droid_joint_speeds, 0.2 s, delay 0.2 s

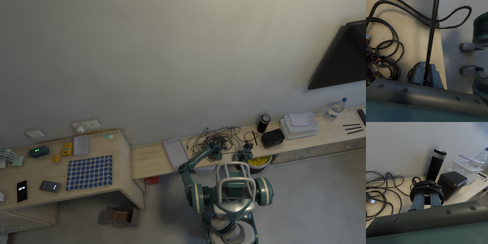R joints 0 13 -27 126 -53 -76 27, 469 -248 155, 83 -51 -22, -37 -81 46, 14. L joints 54 14 -67 81 68 -81 -48, 456 -28 21, -9 -33 -94, -96 27 0, 14. Torso joints 81. Base. Camera -318 226 1998, 51 2 -86, -8 -99 -7

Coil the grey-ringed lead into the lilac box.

[0.01, -0.13, -0.10, -0.06, -0.11, -0.03, 0.05, 1.00, 0.05, -0.12, -0.03, 0.02, -0.03, -0.04, 0.06, 0.87, 0.000, 0.000, 0.000, 0.00]
